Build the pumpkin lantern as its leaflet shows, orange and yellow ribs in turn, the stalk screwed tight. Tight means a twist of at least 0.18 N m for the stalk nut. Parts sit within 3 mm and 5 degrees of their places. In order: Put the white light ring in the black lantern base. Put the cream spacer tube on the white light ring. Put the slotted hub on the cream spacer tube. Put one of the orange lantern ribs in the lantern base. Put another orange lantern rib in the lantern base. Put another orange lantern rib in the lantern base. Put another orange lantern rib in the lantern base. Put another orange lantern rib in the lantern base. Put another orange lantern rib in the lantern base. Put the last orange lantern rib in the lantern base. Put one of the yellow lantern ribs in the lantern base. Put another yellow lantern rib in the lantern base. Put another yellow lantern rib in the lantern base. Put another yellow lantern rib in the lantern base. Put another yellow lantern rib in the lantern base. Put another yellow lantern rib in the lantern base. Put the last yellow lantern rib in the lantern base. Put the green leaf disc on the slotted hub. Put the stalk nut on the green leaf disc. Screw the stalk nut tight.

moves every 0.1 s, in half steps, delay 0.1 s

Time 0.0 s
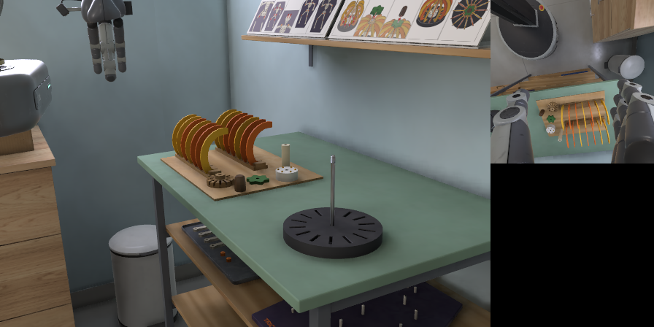C516 R418529559500600500475500597152t500408676i530590678m500590678r470590678e420407476

hold
B505500500
B516500500
B525500500
B525500500
B515500500
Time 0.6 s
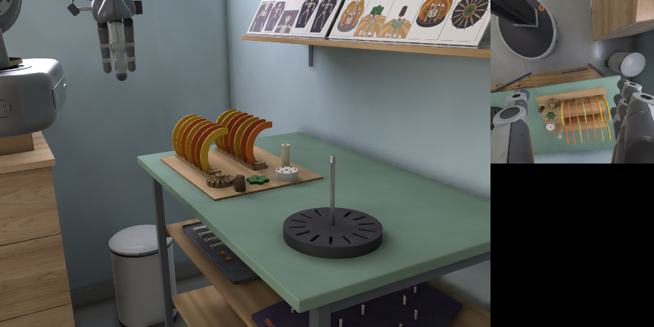C516 R426530561500600500475500597152t500408676i530590678m500590678r470590678e426407478

hold
hold
hold
hold
hold
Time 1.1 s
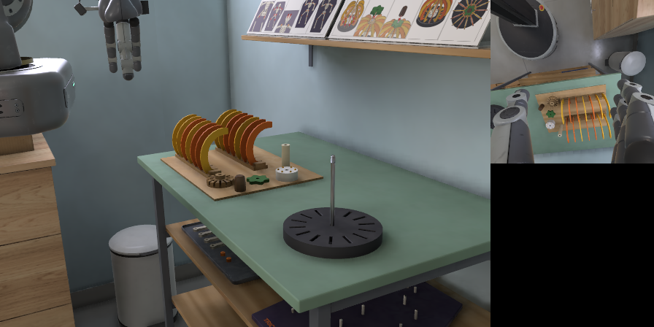C516 R428529562500600500475500597152t500408676i530590678m500590678r470590678e430407479

hold
hold
hold
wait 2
Ri500504498r500504498
Ri500515493r500515493
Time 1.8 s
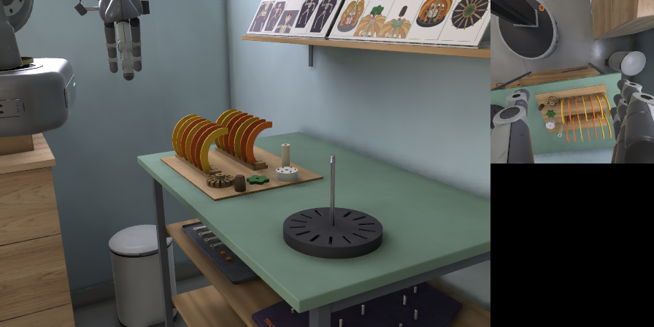C516 R428529562500600500475500597152t500408676i530590678m500590678r470590678e430407479

Ri500524487r500524487
Ri500527483r500527483
Ri500520485r500520485
hold
hold
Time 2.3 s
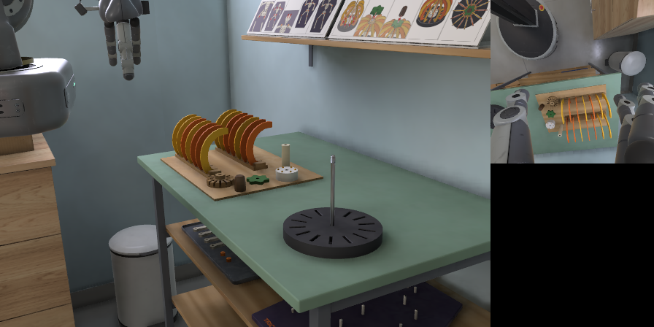C516 R428529562500600500475500597152t500407676i530621660m500590678r470621660e430407479

hold
R500488500t500503500m500498500
R503476498t500511500i500501500m500489500r500501500
R517478493500506503500t500512500m500488500
R535488490500512503500t500510499m500490499
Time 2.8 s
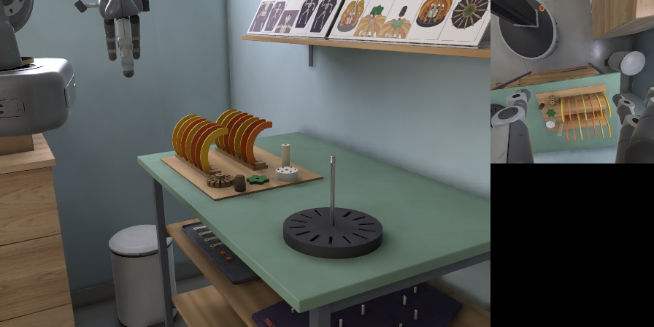C516 R428527561500600500475500597150t500412677i530625656m500586679r470625656e430406477

R554508487497522507500t500508499m500490499
R568524482498532511500t500507500m500489500
R577536478500544514500t500506500m500488500
R585542475501554516500t500507500m500488500
R584544473504560519500t500507500m500488500
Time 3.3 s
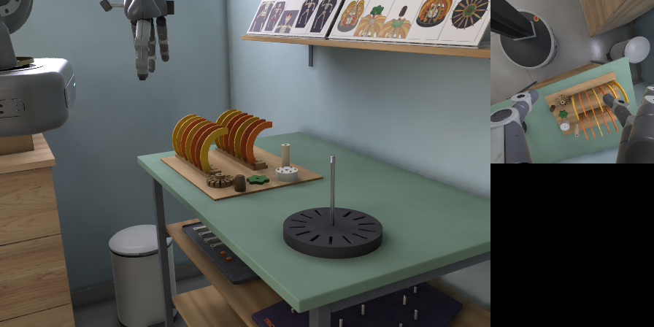C516 R443530557492600500501500600118t500426676i530625657m500567678r470625657e436407475

R580544475505562521500t500508500m500488500
R578546475509564520500t500508499m500488500
R576546473511568519500t500509499m500489500
R576548473514570517500t500509500m500495500
R576548473518572515500t500510500m500496500
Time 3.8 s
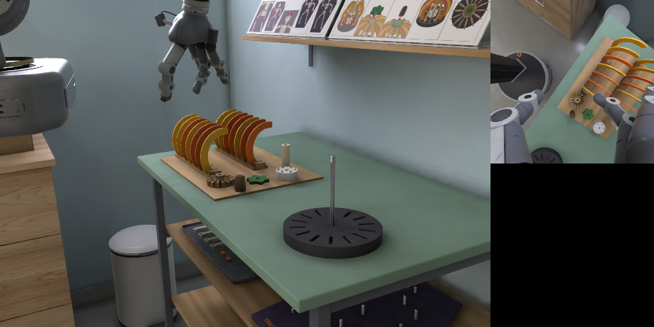C516 R467544550477596518564501577086t500438676i530625657m500547678r470625657e453412470

R578550472522576514500t500510500
R579552474524576513500t500510500
R569548476522566507500t500499500m500498500
R558542481518556502500t500506500i500498502m500488499r500498502
R550536484517550500500t500503500i500499500m500499500r500499500
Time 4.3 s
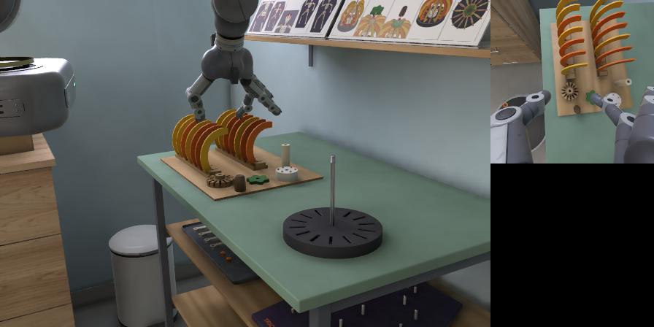C516 R486557544487588546597501526073t500448676i530625657m500545678r470625657e467417459

R552538483517546500500t500505500m500503500
R556540483516544499500t500503500i500502498r500502498
R557542487515546497500m500503500e585602401
R558542491517546496500e573608419
R561548496515544494500t500501500e564616435
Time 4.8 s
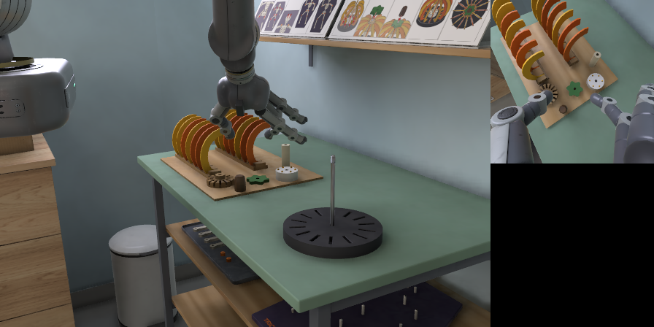C516 R502568540511581558598500480069t500452676i530621660m500544678r470622660e488436437

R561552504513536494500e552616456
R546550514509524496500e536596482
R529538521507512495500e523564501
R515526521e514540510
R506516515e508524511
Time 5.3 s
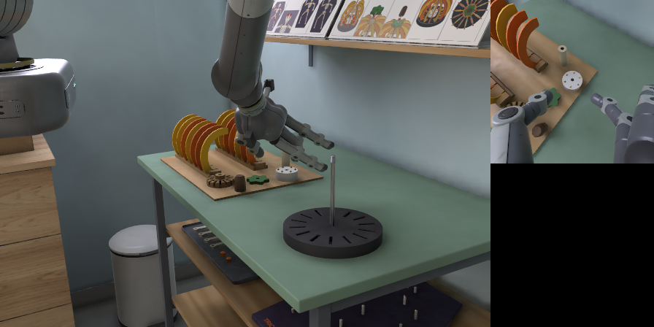C516 R516581541530575559589501454068t500453676i530623659m500544678r470623659e500461428

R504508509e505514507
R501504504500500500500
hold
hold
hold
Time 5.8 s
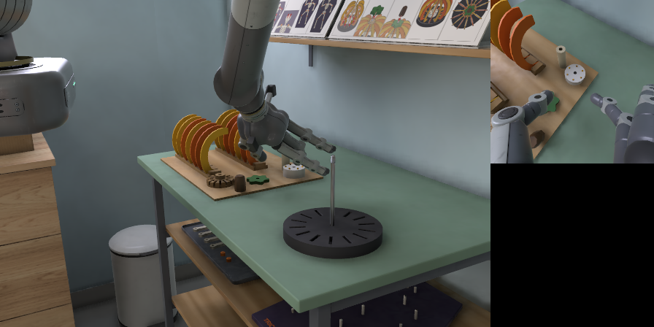C516 R517584543531574559589500454068t500453676i530623659m500544678r470623659e501465430

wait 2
R501486502500498500500
R504474502498494501500
R513474505494484502500
R526482513491474504500
R534492520486466505500
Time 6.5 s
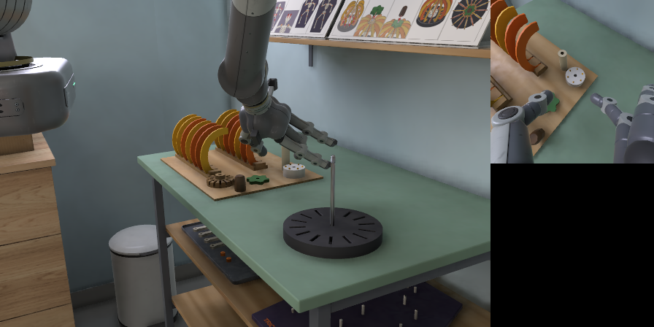C516 R518580544527576560591500459068t500453676i530623659m500544678r470623659e499457433

R539500524485462503500
R534508527488464504500
R527520528488470504500
R516526526491480501500e482512576
R505524521
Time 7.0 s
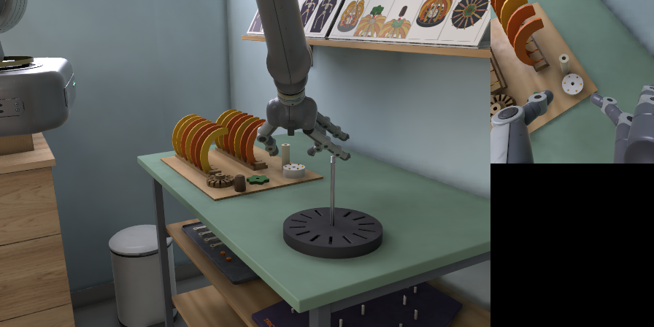C516 R527582551504583555600501492068t500453676i530623659m500545678r470623659e491449461

R501518512
R501510504
R500506503
hold
hold
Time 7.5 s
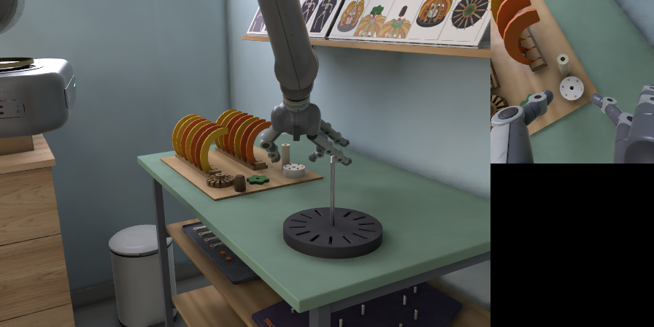C516 R527586554503584554600500494068t500453676i530623659m500545678r470623659e491451464

hold
hold
R500502500
R501514509499500498500
R501528516
R499536523
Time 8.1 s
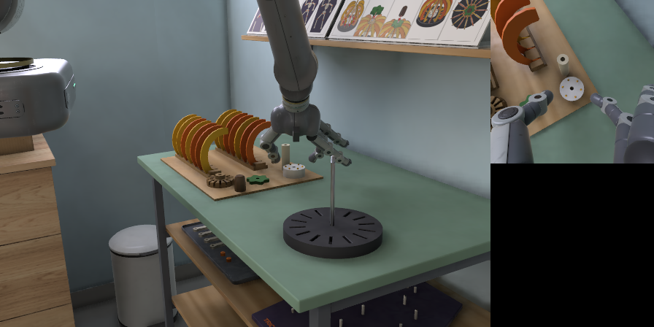C516 R528588555504584554600500494068t500453676i530623659m500545678r470623659e492454466

R501534522
R502522513
R500512507
R500506503
hold
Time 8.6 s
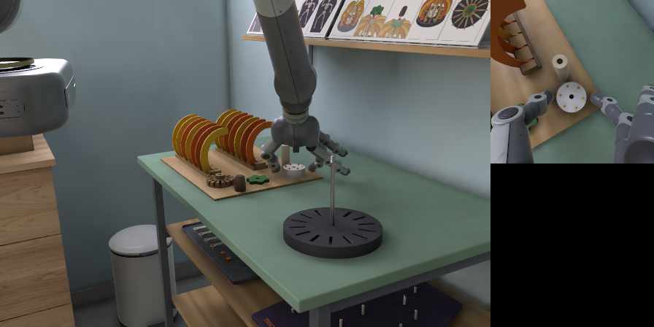C516 R528594559504584554600500494068t500453676i530623659m500545678r470623659e493459469

R500500500
hold
Rt500504500i500502498m500496500r500502498
Rt500512500m500488500
Rt500512500m500488500
Rt500503499i500502498m500496499r500502498
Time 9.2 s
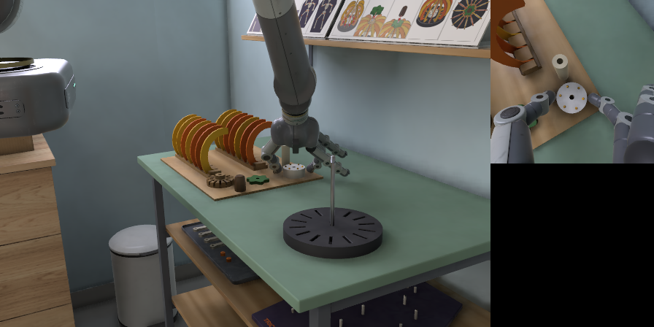C516 R528595559504584554600500494055t500459676i530622659m500538678r470622659e493459469

Rt500511497i500499500m500484496r500499500
Rt500521494i500497503m500468489r500497503
Rt500527492i500494505m500461485r500494505
Ri500494505r500494505
Rt500528491i500493505m500461485r500493505
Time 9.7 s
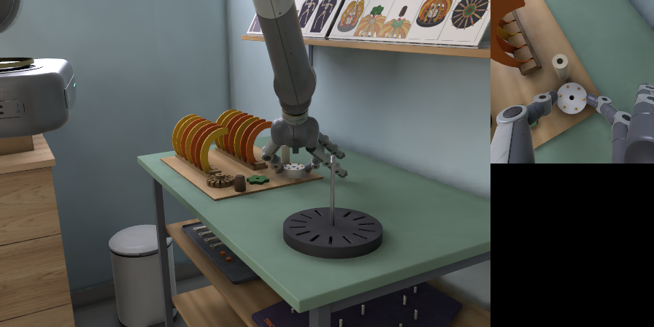C516 R528595559504584554600500494048t500462675i530617664m500534677r470617664e493459469

R500498500i500494504r500494504
R500488500i500495503r500495503
R499474496i500494504r500494504
R502460482i500494504r500494504
R505450465
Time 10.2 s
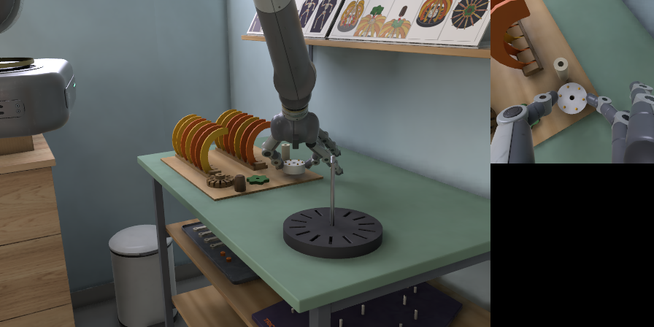C516 R528590557504584554600499493048t500463675i530606672m500534677r470606672e492455467

R507440441
R511436419
R514436405
R514440398
R514442398
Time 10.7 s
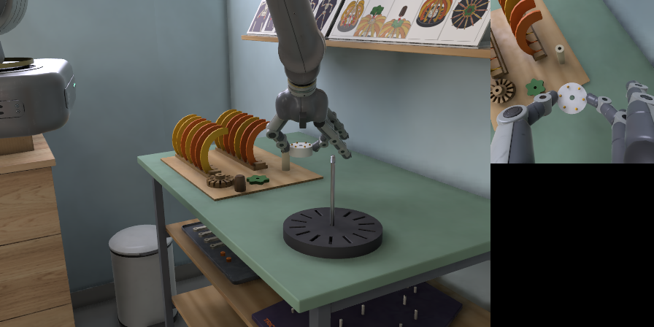C516 R531574538505584554600499493048t500463675i530603673m500534677r470603673e489441453

R513442396
R513444393
R515446392
R513448393
R514452395
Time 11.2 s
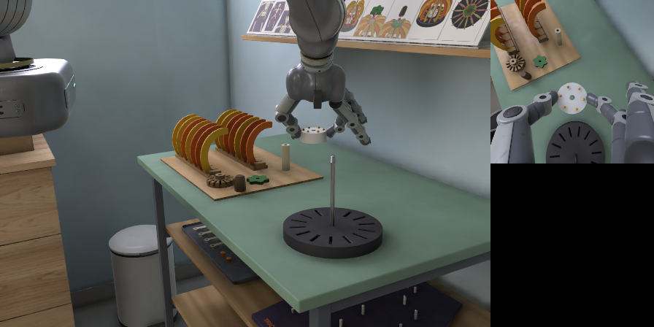C516 R534559509505584554600499493048t500463675i530603673m500534677r470603673e482427433

R512460402
R508472411
R507486427
R507500444
R504508463
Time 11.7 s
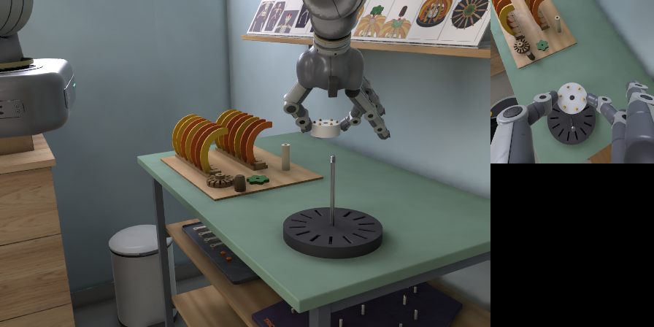C516 R536551484504584554600499493048t500463675i530603673m500534677r470603673e473420418

R501510477
R501508487
R501504494
R500502497
hold
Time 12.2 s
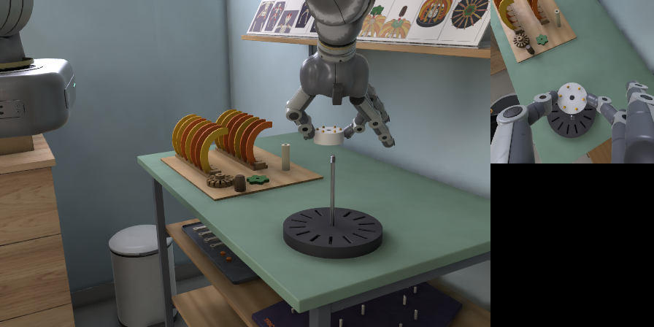C516 R537553480504584554600500494048t500463675i530603673m500534677r470603673e474421416

hold
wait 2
R500500486
R500500473
R500500466
R500502468
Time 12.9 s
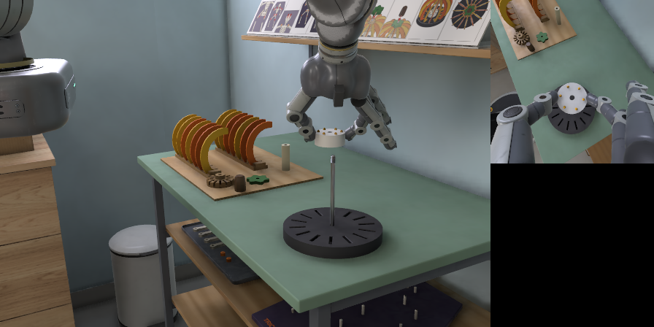C516 R537553476504584554600500494048t500463675i530603673m500534677r470603673e473421415

R500504476
R501504480
R501504484
R499506488
R498508494
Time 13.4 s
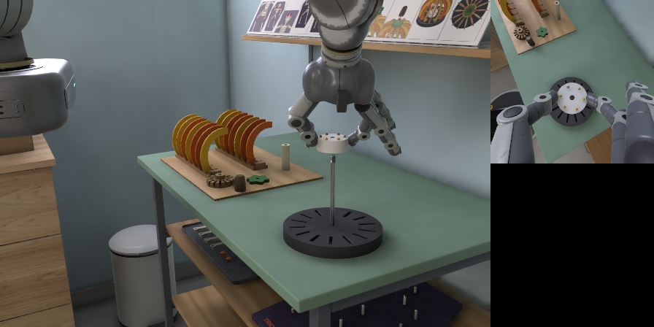C516 R537554470504584554600500494048t500463675i530603673m500534677r470603673e473422412

R500510497
R500510500
R500510500
R500510500
R500510500
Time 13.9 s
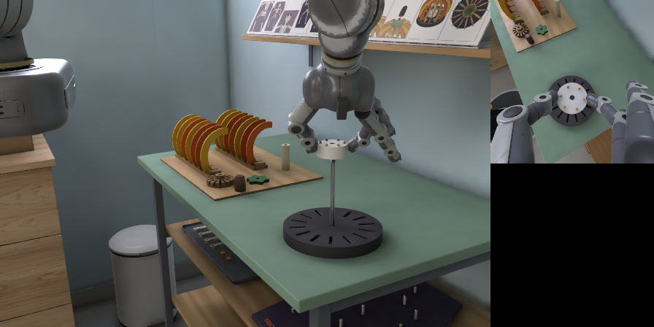C516 R537557470504584554600500494048t500463675i530603673m500534677r470603673e474423411

hold
R502510499
hold
hold
R500492500
R498478504
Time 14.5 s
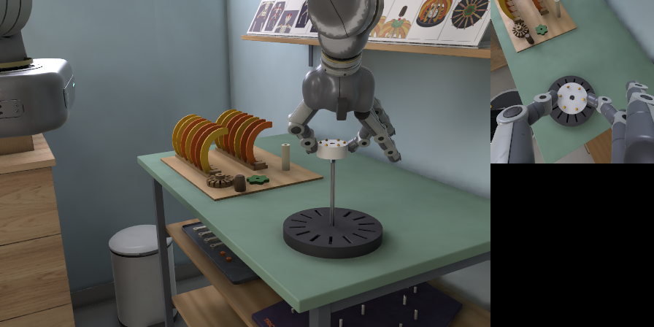C516 R537557470504584554600499494048t500463675i530603673m500534677r470603673e474423410

R494476512
R485488520
R483498531
R479500539
R480498534
